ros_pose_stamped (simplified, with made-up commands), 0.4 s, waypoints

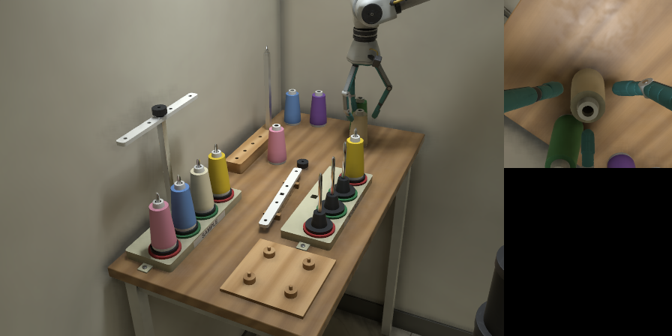R 505 -487 97, 0 0 -100, 96 26 0, 61, tips 0 -37 199, 32 18 200, -32 18 199. Base. Camera -1 799 714, 48 -72 -50, -84 -54 -4
pose: {position: {x: 0.5047, y: -0.4872, z: 0.0965}, orientation: {x: -0.606, y: -0.795, z: -0.001, w: 0.003}}
gripper: {position: 0.0609}
thumb: {thumb_x: 0.0000, thumb_y: -0.0371, thumb_z: 0.1993}
index: {index_x: 0.0319, index_y: 0.0182, index_z: 0.1995}
middle: {middle_x: -0.0319, middle_y: 0.0182, middle_z: 0.1994}
base: {forward: 0.0000, left: 0.0000, turn_left: 0.000}

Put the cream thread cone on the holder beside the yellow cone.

pose: {position: {x: 0.5052, y: -0.4871, z: 0.0671}, orientation: {x: -0.606, y: -0.795, z: -0.001, w: 0.001}}
gripper: {position: 0.0364}
thumb: {thumb_x: 0.0000, thumb_y: -0.0235, thumb_z: 0.1993}
index: {index_x: 0.0202, index_y: 0.0115, index_z: 0.1995}
middle: {middle_x: -0.0206, middle_y: 0.0115, middle_z: 0.1995}
base: {forward: 0.0000, left: -0.0001, turn_left: 0.000}
